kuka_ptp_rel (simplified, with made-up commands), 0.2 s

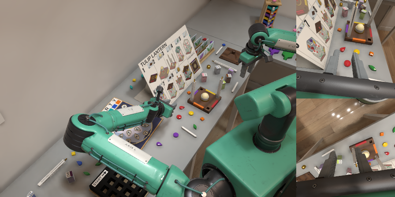R joints 132 80 -113 127 -73 101 -133, 403 -389 263, -1 0 -100, 0 100 0, 41. L joints 105 27 -125 112 -3 -5 -82, 549 -70 136, 23 -84 -50, -97 -25 -1, 27. Torso joints 587. Base. Camera -142 580 1176, 55 -41 -73, -60 -80 -1

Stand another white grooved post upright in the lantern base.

R: PTP_REL {A1 0.00, A2 0.07, A3 0.00, A4 -0.01, A5 -0.02, A6 0.01, A7 -0.06}
L: PTP_REL {A1 2.43, A2 6.21, A3 -3.58, A4 0.52, A5 -2.00, A6 5.79, A7 -0.74}
